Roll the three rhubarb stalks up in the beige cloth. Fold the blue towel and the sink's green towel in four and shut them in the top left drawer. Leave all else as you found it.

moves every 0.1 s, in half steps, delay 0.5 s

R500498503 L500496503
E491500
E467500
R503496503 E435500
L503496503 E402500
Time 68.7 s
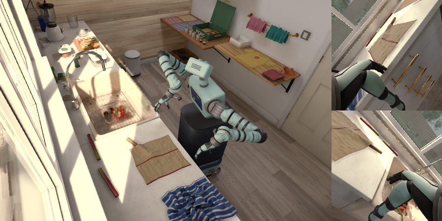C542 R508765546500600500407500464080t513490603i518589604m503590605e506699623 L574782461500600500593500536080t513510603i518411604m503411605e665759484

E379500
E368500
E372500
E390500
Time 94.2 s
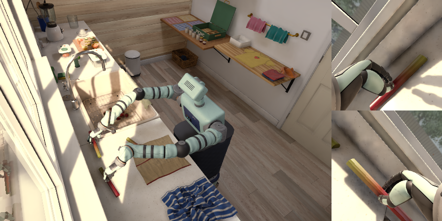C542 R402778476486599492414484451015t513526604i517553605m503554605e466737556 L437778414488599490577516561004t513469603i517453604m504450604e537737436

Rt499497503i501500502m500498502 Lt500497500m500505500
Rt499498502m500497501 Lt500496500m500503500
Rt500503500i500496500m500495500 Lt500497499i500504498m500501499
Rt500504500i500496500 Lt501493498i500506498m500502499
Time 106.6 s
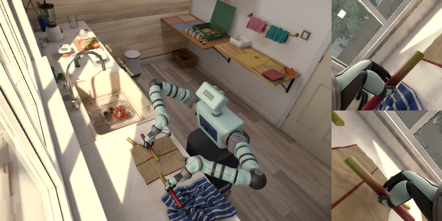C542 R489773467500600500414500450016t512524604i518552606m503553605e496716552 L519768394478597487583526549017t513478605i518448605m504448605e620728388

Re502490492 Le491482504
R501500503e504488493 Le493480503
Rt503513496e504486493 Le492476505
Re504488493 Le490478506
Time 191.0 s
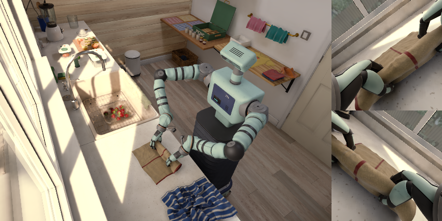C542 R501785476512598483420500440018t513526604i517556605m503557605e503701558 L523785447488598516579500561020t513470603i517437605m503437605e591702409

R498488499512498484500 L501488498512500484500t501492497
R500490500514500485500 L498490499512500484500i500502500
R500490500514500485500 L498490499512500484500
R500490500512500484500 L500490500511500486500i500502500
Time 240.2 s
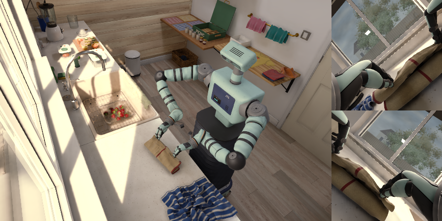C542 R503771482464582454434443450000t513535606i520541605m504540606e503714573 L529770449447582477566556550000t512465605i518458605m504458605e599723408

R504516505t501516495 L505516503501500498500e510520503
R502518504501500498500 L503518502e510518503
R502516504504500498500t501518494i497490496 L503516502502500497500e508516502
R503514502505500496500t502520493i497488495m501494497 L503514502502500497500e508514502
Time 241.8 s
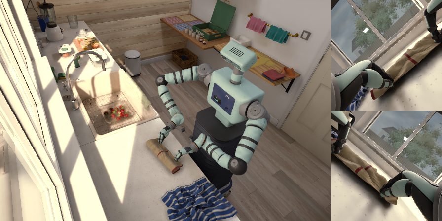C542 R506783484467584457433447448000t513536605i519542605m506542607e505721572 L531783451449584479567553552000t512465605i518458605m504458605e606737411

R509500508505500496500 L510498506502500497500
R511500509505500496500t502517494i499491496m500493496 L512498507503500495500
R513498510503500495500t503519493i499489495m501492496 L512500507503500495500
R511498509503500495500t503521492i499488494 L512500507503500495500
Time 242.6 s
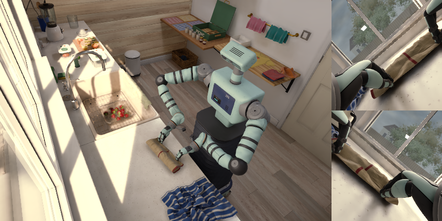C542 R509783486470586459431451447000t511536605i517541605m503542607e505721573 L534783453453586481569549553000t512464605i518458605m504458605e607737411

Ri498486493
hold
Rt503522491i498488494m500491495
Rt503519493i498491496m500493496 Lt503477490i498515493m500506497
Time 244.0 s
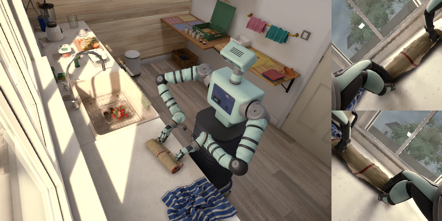C542 R510784487473588461430454446023t513522605i517556606m504559605e505720573 L535783454455588483570546554025t513479605i518441606m503442605e607738411

hold
R503496502501500498500 L502494501
L502494501501500498500
R502494501 L503496502
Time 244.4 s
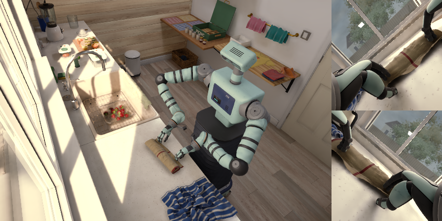C542 R510783487473588462429455445030t513518604i517560606m503561605e504719573 L535783454456589484571545554030t513482605i518439605m503439605e607738411

R502494501503500499500
hold
L502496501501500498500
hold
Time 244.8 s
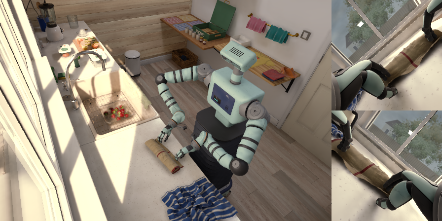C542 R510783487475589462429456445030t513518604i517561606m503561605e504719573 L536783454457589485571544555030t513482605i518439605m503439605e607737410

hold
R507486500500500493500t500499500i500501500m500501500 L502486504507502497500t500501500i500499500m500499500e497484493
R510476499502498485500t500494500i500506500m500506500 L504476505512502496500t500507500i500494500m500493500e498474487
R509470496505498484500t500488500i500512500m500512500 L504470505514502492500t500512500i500488500m500488500
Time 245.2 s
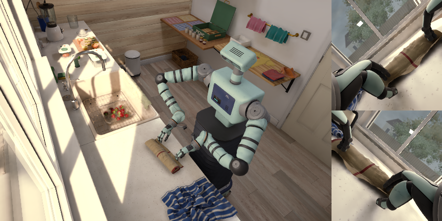C542 R510783488475590463428457445030t513518604i517561606m503561605e504718573 L536783454458589485572543555030t513482605i518439605m503439605e607737410

R508470495508498484500t500483500i500516500m500516500 L502470504516502489500t500517500i500484500m500483500
R501470494510498483500t500484500i500515500m500515500e492450490 L497470498515502486500t500515500i500486500m500486500
R493470491513500482500e492442486 L492472490515500483500i500491500
R485472486515500479500t500495500e495442485 L485472486514500480500m500496500
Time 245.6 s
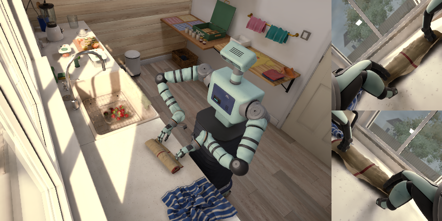C542 R511781487479591463427460444030t513518604i517561606m503561605e504715573 L536781455460591489573539556031t513482605i518438605m503439605e607734409

R481472484515500479500e498442480 L481472484514500480500
R482474487515500483500 L483474485513500482500
R484478488513500487500 L487478487511500486500
R492486493 L492486493507500492500
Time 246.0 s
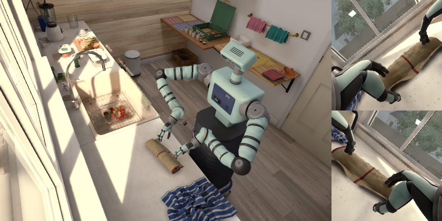C542 R512775486491595469423474441064t513501604i517578606m503578606e502705572 L536775455468595500577526559064t513499605i518422606m503422605e607727406

R500494500501500498500
hold
hold
R483500485502500497500t500497500i500503500m500503500 L481500489502502497500t500503500i500497500m500496500
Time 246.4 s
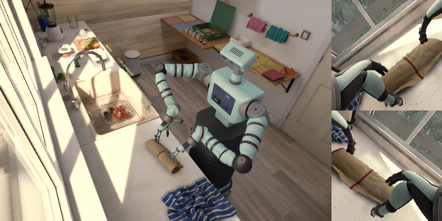C542 R508770483505598480421492439070t513498604i517580606m503581606e502693568 L532770452482598510579508561070t513502605i518419606m503420605e605719403

R465502472504502493500t500493499i500507499m500507500 L459502475503502495500t500507499i500493499m500493500
R460504469503502495500 L454504472503502495500t500506499m500493500
R465508472502502497500 L460508476505502496500
R480514483 L476514486
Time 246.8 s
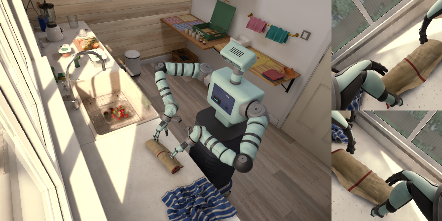C542 R507770483507598482421495439070t513498604i517580606m503581606e502693568 L531769451484598512579505561070t513502605i518419606m503420605e605718403

R492522493 L491522492
R498526499 L499526497
R500528500500500500500e501518487 L502528501e497512505
R500526500 L502526501
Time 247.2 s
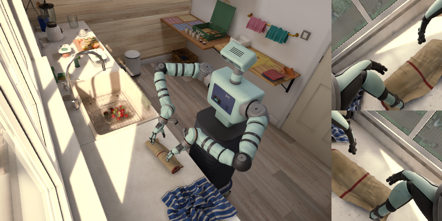C542 R500771477511598484420499440080t513492604i517587605m503587606e502693562 L523771446488598515580501560080t513508604i518413605m503413605e602717404

R502520501 L500520500
R502516501 L500516500
R502514501 L502514501
R503512502 L503512502
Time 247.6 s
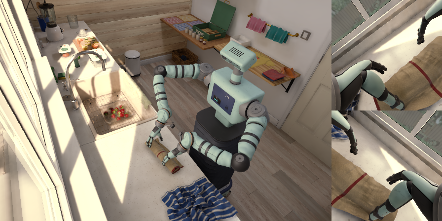C542 R498777475512598484420500440080t513491604i517587605m503587606e502697560 L521776445489598516580500559080t513509604i518413605m503412605e602720405

R503510502 L503510502
R502508501 L502508501
R500506500 L502506501
R502502501 L502504501
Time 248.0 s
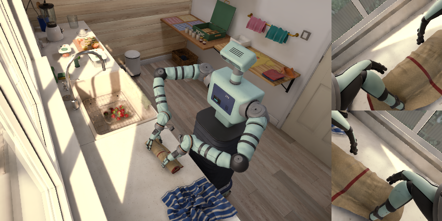C542 R498782475512598484420500440080t513491604i517587605m503587606e502700559 L520782444489598516580500560080t513509604i518413605m503412605e602723406

hold
hold
hold
R502498501t500508501i500494501m500496500 Lt500492501i500508501m500505500
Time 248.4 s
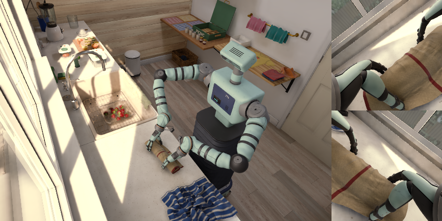C542 R498785475512598484420500440080t513491604i517587605m503587606e502703559 L520784444488598516580500560080t513509604i518413605m503412605e602725407

hold
Rt500508501i500494501m500496500 L502496501m500505500
Rt500505500i500496500m500496500 Lt500495500i500504500m500505500
Rt500504500m500496500 Lt500496500i500504500m500505500
Rt500504500m500496500 Lt500496500i500504500m500505500
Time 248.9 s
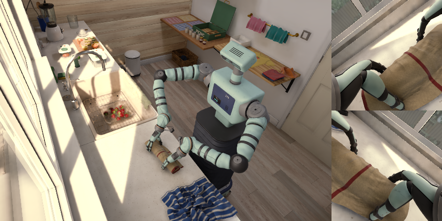C542 R498785475512598484420500440080t513492604i517586605m503587606e502703559 L520785445488598516580500560080t513508604i518414605m503413605e602725407

Rt500505500i500497500m500496500 Lt500496500i500504500m500505500
Rt500505500m500495500 Lt500496500i500504500m500505500
Ri500497500 Lt500496500i500504500m500505500
Rt500504500i500497500m500495500 Lt500496500i500504500m500505500
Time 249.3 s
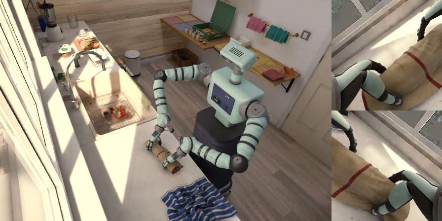C542 R498785475512598484420500440066t513501605i517579606m503582605e502703559 L520785444488598516580500560065t513499605i518422606m503420605e602725407

Rt500504500m500495500 Lt500496500i500504500m500505500
Rt500504500i500497500m500495500 Lt500496500i500504500m500505500
Rt500504500i500497500m500495500 Lt500496500i500505500m500505500
Rt500504500m500495500 Lt500496500i500505500m500505500
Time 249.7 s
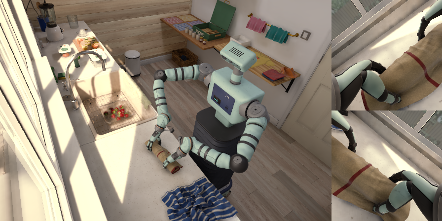C542 R498785475512598484420500440058t513506605i517576606m503576605e502703559 L520785444488598516580500560057t513496605i518427605m503426605e602725407

Rt500504500i501497500m500495500 Lt500496500i500505500m500505500
Rt500504500i501497500m500495500 Lt500495500i500505500m500505500
Ri500497500m500494500 Li500505500m500505500
Rt500504500i500496500 Lt500495500i500506500m500505500
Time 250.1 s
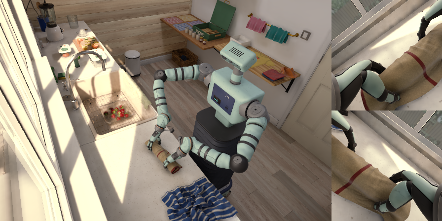C542 R498785475512598484420500440050t513509605i517573606m503572606e502703559 L520785445488598516580500560049t513493605i518431606m504431605e602725407

Ri500496500m500494500 Lt500500499m500506500
Ri500495500m500494499 Li500507500
Rt500499500i500495500m500493499 Lt500499500i500508499m500507499
Ri500494500m500493499 Li500508499m500507499
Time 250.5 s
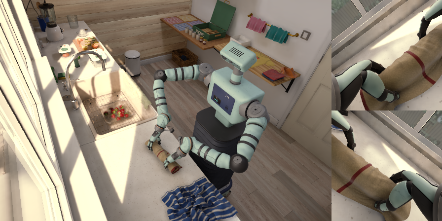C542 R498785475512598484420500440045t513511605i518569606m503568606e502703559 L520785444488598516580500560043t513491605i518436606m503435606e602725407

Ri500494499m500493499 Li500508499
Rt500500499i500493499m500493499 Lt500497500m500506499
Rt500500499i500493499 Lt500497500i499502499m500506499
Rt500501500m500494499 Lt500497500m500506499
Ri500495500m500494499 Li499502499m500502499
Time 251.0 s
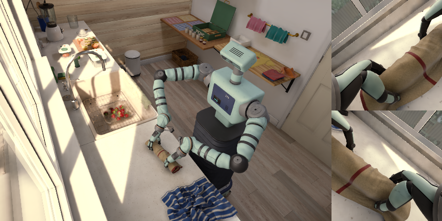C542 R498785475512598484420500440044t513509605i518566606m503566606e502703559 L520785444488598516580500560043t513495604i518440606m503439606e602725407

Ri500495500m500494500 Lt500492501i500505500m500503499
Ri500495500m500494500 Lt500491500i500506499
Rt500503500i500494499m500494499
Rt500503500i500493499m500498499
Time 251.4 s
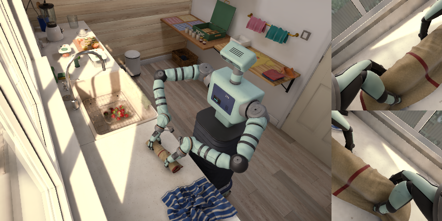C542 R498785475512598484420500440044t513504604i518561605m503561606e502703559 L520785445488598516580500560043t513498604i518442606m503442606e602725407

Li500505499
Rt500505500i500497499m500497499
Rt500509501i499495499m500495499
hold
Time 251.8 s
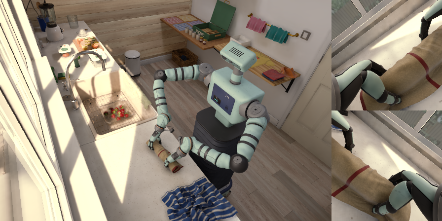C542 R498785475512598484420500441043t513502604i518558606m503558606e502703559 L520785444488598516580500559043t512498604i518443606m503442606e602725407

hold
Rt500509500
hold
Lm500504499
hold
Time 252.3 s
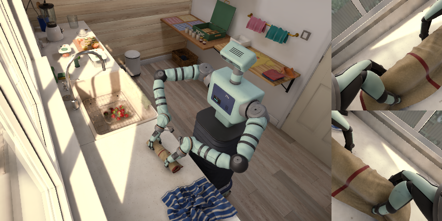C542 R498785475512598484420500440043t513502605i518558606m503557606e502703559 L520785444488598516580500560043t512498604i518443606m503442606e602725407

hold
Rt500510500i500494498 Lt501490500i500506498
R502496501
Rt500510500i500494498m500495498 L502496501t501490500i500507498
R502494501t500509500i500494499m500495498 Lt500491500m500504499
L502494501i499506499
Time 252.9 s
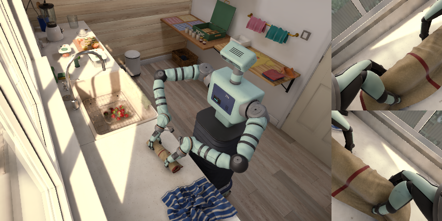C542 R498785475512598484420500440043t513502604i518558606m503557606e502703559 L520785445489598516580500560043t512498604i518443606m503442606e602725407

R502494501 L502494501
R502494501 L502494501
R500494500t500509500i500495499m501496499 L500492500t500491500i500506499m500504499
R500490500 L498490499m500504499
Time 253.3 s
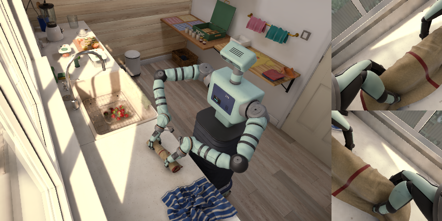C542 R498785475512598484420500440040t513503604i518556605m503556606e502703559 L520784444489598516580500560040t513496604i518444605m503443606e602725407

R497488501 L498488499i500506499
R497486501t500509500i500495499m500495499 L498486499t501491500m500505499
R497484498t500507499i500495499m500495499 L497484498t500493499i500505499m500504499
R493480496498500503500t500507499m500495499 L495480497496500502500t500493499m500504499
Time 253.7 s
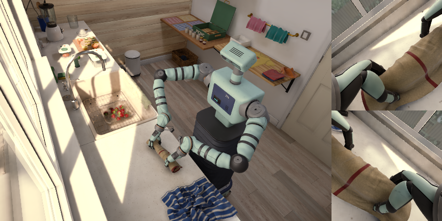C542 R498784475512598484420500440035t513506604i518554605m503554605e502702559 L520784444489598516580500560035t512493604i517446605m503445606e602724407

R490476494495500509500i500496499m500495499 L491476495493500508500i500504499m500504499
R488470493492500514500t500505500i499497500m500496500 L487470495490500513500t500495500i500504500m500503500
R486466492489500514500t500505500i499496500m500497500 L484466492489500514500m500503500
R488468493489500514500m500497500 L486468492489500514500t500495500i500505500m500503500
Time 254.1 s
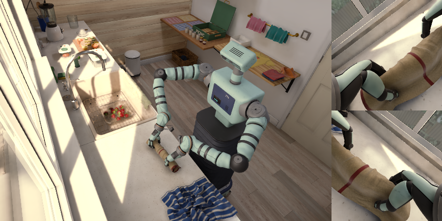C542 R497781474512598484420500441025t513512604i518549604m504551605e502700559 L519781444488598516580500560025t513487604i517451604m503448605e602723406

R490474494490500513500t500507499i500494499m500496499 L490472494492500514500t501493500i500506499m500504500
R495482497t500508499m500495499e500498500 L495482497t501492499i499507498
R500492500i500494499e500494496 Li499507498m501505499
Ri500494498m500495499 Lt501490498i499508498
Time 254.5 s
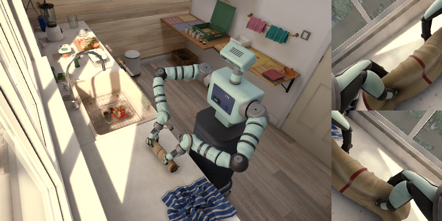C542 R493776472503598479420490441019t513515604i517547605m504547605e502700561 L516776442481598509580510559019t512484604i518453605m503452605e601722406

Rt500509499i500493498
Rt500510499m500494498 Lm500504499
Lm500505499
Ri499493498
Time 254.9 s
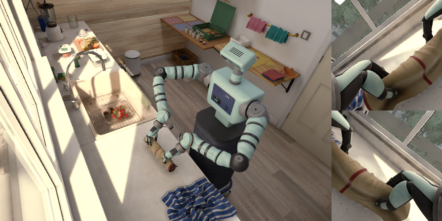C542 R491772471498597475421483441018t513515604i518546605m504546606e502699562 L514772441475597506579517559018t512484605i518454606m503454605e602721406

Rt500512498
Li500508498
Rm501494498 Lm500504498
Lt501489499
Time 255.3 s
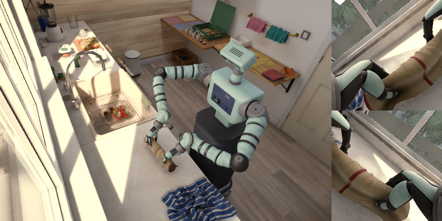C542 R491772471498597475421483441018t513514605i518545606m503544606e502699562 L514772441475597506579517559017t512485605i518455606m504455606e602721406

Ri499493498
R504496500 Lt501488498m500505498
Lt501487498i498508497 B503500500
Rt501513498 B512500500
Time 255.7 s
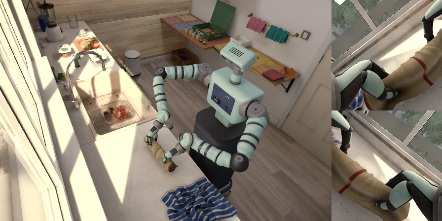C542 R491772471498597475421483441018t513514605i518544606m503544606e502699562 L514772441475597506579517559017t513485605i518455606m504455606e602721406

Ri500493498 B524500500
B531500499
B527500499
B515500500
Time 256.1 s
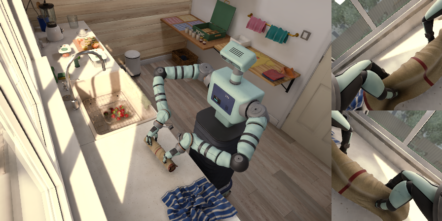C542 R492772471498597475421483441018t512513605i518544606m504543606e502699562 L514772441475597506579517559017t512486605i519456606m503456606e601721406

hold
hold
hold
hold
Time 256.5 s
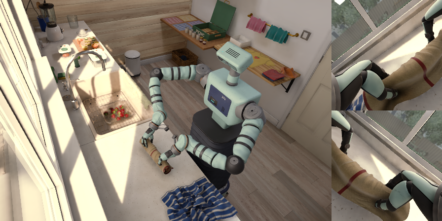C542 R481773465498597475421484441018t513513605i518543606m504543606e492699556 L503773434476597506579516559017t512486605i517456606m503456606e591721400

hold
hold
hold
hold
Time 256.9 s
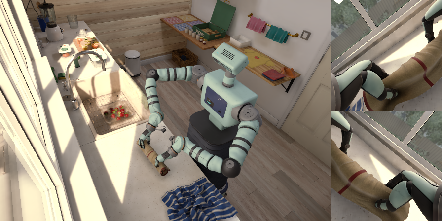C542 R482771466497597474421482441018t513513605i519543606m504543606e491699556 L504771435474597505579518559017t512486605i517456606m503456606e591721399

hold
hold
R502496501
L498496499
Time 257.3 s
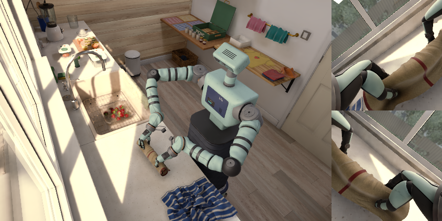C542 R480773464498597475421483441018t513513605i519543606m504543606e491699555 L502773434475597506579517559017t512486605i517456606m503456606e590721399

Re498502499 Le497504498
R502496501e497504501 Le496508495
R503494502e496506502 Le496510495
Re496506502 Le495510492
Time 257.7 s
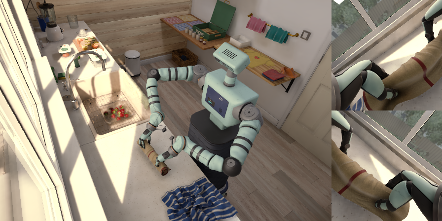C542 R481772465498597475421483441018t513513605i519543606m504543606e491699555 L503772435475597506579517559017t512486605i517456606m503456606e591721399

Re495506501 Le493514491
Re495510501 Le493516491
Re493510503 Le493516491
R502492501e493510503 L502492501e492518490
